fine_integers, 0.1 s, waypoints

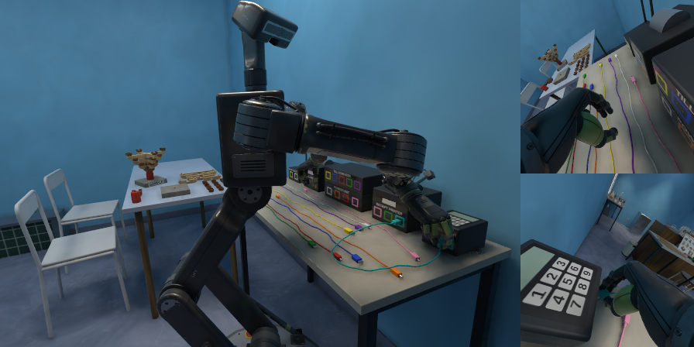R 532 -65 44, 22 -12 -97, 27 -95 18, 6, tips 6 40 122, 25 58 126, 7 64 127, -10 43 56, -22 42 51. L 211 391 96, 3 13 -99, 61 -78 -8, 27, tips 15 -26 124, 23 -68 125, 6 -68 125, -10 -40 66, -22 -39 59. Base. Camera 89 -815 444, -8 97 -24, 100 7 -5
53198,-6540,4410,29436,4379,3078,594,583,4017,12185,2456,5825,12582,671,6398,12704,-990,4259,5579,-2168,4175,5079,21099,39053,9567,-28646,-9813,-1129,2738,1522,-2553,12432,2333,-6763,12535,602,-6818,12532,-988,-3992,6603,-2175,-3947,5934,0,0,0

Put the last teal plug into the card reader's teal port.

51667,-7167,4431,29468,4573,3348,0,1676,5419,11723,2165,4815,12179,572,4907,12087,-1021,4242,5594,-2128,4175,5078,21132,39168,9501,-28646,-9811,-1135,2785,1530,-2574,12440,2403,-6832,12517,637,-6857,12520,-991,-3983,6603,-2143,-3960,5840,0,0,0
